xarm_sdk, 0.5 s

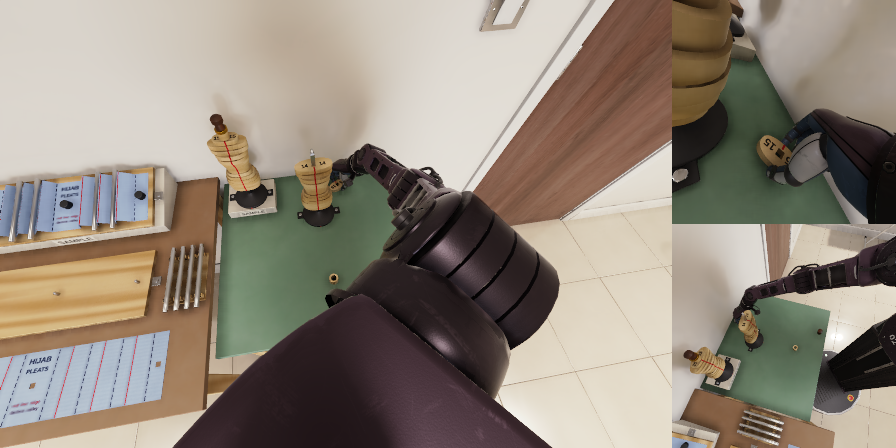R 451 -477 13, 1 9 -100, 100 -8 0, 17, tips 12 19 105, 12 60 105, 5 37 62, -8 34 55, -18 33 50. Base. Head -49 61. Camera 93 -53 730, 32 -37 -87, -76 -65 0
arm.set_servo_cartesian([450.8, -476.6, 13.2, -179.9, -5.1, 85.3])
arm.set_gripper_position(181)
arm.move_thumb(12.5, 18.7, 104.8)
arm.move_index(12.5, 60.0, 105.2)
arm.move_middle(5.4, 36.8, 61.7)
arm.move_ring(-8.4, 34.2, 55.0)
arm.move_little(-18.2, 32.8, 49.8)
base.move(0.0, 0.0, 0.0)
head.move(-49.2, 60.6)

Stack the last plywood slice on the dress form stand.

arm.set_servo_cartesian([426.1, -475.0, 30.1, -179.9, -5.3, 92.9])
arm.set_gripper_position(9)
arm.move_thumb(14.4, 35.3, 100.5)
arm.move_index(14.7, 44.6, 101.0)
arm.move_middle(5.5, 36.9, 56.4)
arm.move_ring(-8.3, 34.2, 50.9)
arm.move_little(-16.7, 32.8, 46.3)
base.move(-0.2, -0.1, 0.0)
head.move(-49.1, 60.6)
